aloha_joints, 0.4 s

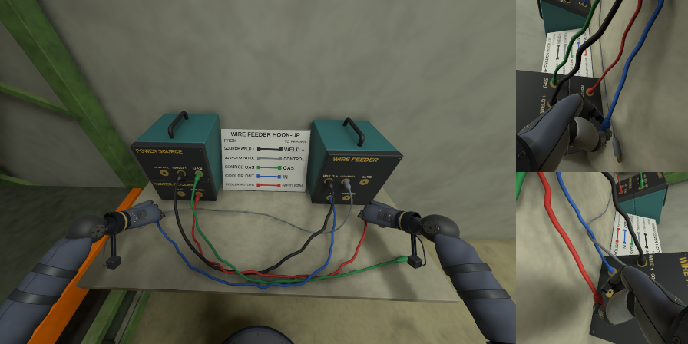R joints -8 45 12 104 70 -54 -82, 508 -415 67, 56 -25 -79, 42 91 1, 4, tips 15 34 124, 16 60 125, 7 45 63, -10 42 56, -22 42 51. L joints -9 47 8 112 59 -52 -65, 498 388 73, 51 31 -80, -50 87 2, 3, tips 19 -36 124, 15 -62 125, 7 -45 62, -10 -43 56, -22 -42 51. Torso joints 718. Base. Head 0 42. Camera 134 0 636, 74 0 -67, 0 -100 0
[-0.163, 0.823, 0.134, 1.950, 1.026, -0.916, -1.127, 0.03, 0.019, -0.036, 0.124, 0.015, -0.062, 0.125, 0.007, -0.045, 0.062, -0.010, -0.043, 0.056, -0.022, -0.042, 0.051, -0.135, 0.782, 0.207, 1.817, 1.218, -0.951, -1.431, 0.04, 0.015, 0.034, 0.124, 0.016, 0.060, 0.125, 0.007, 0.045, 0.063, -0.010, 0.042, 0.056, -0.022, 0.042, 0.051, 0.718, 0.000, 0.000, 0.000, 0.001, 0.733]

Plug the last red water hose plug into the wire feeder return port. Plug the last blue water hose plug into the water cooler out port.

[-0.033, 0.809, 0.076, 1.688, 1.513, -0.908, -1.663, 0.00, 0.018, -0.064, 0.111, 0.021, -0.034, 0.112, 0.007, -0.045, 0.063, -0.010, -0.044, 0.056, -0.022, -0.042, 0.051, -0.076, 0.744, 0.211, 1.658, 1.559, -1.011, -1.789, 0.00, 0.019, 0.063, 0.111, 0.022, 0.031, 0.111, 0.007, 0.045, 0.063, -0.010, 0.041, 0.057, -0.022, 0.042, 0.051, 0.717, 0.000, 0.000, 0.000, 0.001, 0.732]
